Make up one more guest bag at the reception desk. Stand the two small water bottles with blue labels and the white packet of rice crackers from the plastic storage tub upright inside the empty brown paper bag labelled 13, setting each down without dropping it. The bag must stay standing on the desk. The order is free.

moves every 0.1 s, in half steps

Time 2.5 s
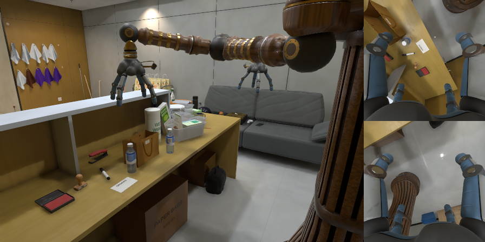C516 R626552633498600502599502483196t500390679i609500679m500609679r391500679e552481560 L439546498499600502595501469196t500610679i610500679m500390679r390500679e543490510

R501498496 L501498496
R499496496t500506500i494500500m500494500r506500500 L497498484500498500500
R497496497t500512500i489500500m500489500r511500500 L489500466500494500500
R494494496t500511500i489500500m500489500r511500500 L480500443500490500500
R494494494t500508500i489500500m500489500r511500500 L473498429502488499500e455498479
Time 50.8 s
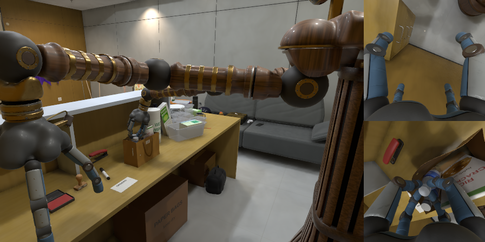C516 R421619566465594496583529452026t500480677i522500678m501525677r479500678e541535528 L427571341498600500581501558196t500610679i610500679m500390679r390500679e478513431

Rt502509495r518495489
Rt502509495
Rt502509495
Rt502509496
Rt502509496
R508498499t501505497i487498493m501497499r511497494
Rt500501499i498500499m500499500r502500499
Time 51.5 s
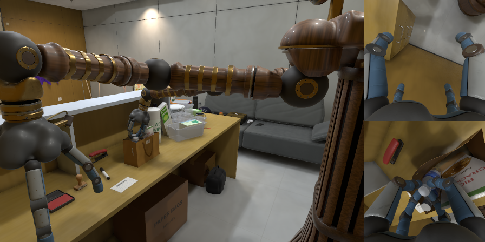C516 R421619566465594496583528452026t500479677i522500678m501525677r478500678e541535528 L427571341498600500581501558196t500610679i610500679m500390679r390500679e478513431

R510496499t500499500i501500500m500501500r499500500
R510494499t500499500i502500500m500502500r499500500
R508486498t500498500i502500500m500503500r498500500
R508470499t500498500i502500500m500503500r498500500
R510450499t500492500i508500499m500508500r491500500
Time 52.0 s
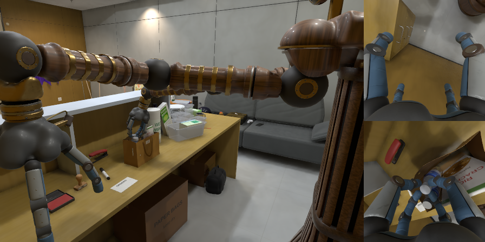C516 R421615566465594496583529452033t500476678i526500679m501529678r475500679e541533527 L427571341498600500581501558196t500610679i610500679m500390679r390500679e478513431

R513436496t500486501i514500500m499514501r486500500
R515426489t500482501i518500500m499518501r482500500
R516416478t500481501i518500501m499519501r481500501
R521412466t500482500i517500500m500518500r482500500
R535414457m500511500
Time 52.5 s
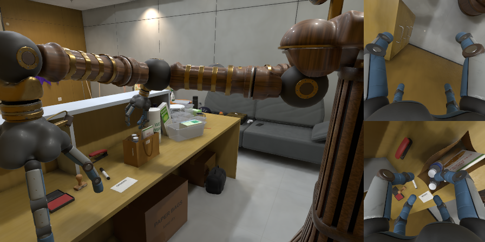C516 R424594560464593495582529452086t500449679i550500679m500554679r450500679e538520510 L427571341498600500581501558196t500610679i610500679m500390679r390500679e478513431

R548420459501498497500t500494500m500504500r493500500
R556432465m500499500
R561444474
R559454481499498498500
R553460487
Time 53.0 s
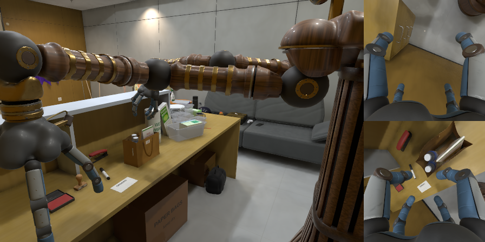C516 R439578552464593495583529453090t500445679i554500679m500555679r446500679e542506486 L427571341498600500581501558196t500610679i610500679m500390679r390500679e478513432

R545466490
R537472492
R532478494
R523482495
hold
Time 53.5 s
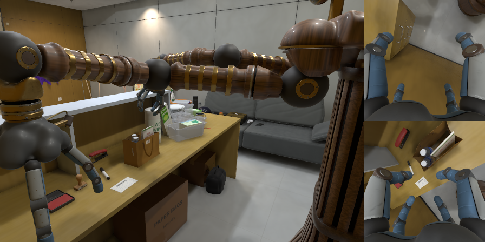C516 R447571550465593495583529453090t500445679i554500679m500555679r446500679e545500478 L427571341498600500581501558196t500610679i610500679m500390679r390500679e478513432

R504498501502498499500
hold
R504498501500500500500
hold
hold
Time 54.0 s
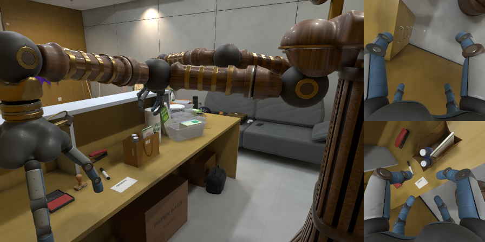C516 R447572550465594495584529454090t500445679i554500679m500555679r446500679e545500478 L427571341498600500581501558196t500610679i610500679m500390679r390500679e478513432

hold
hold
R503498501
hold
hold
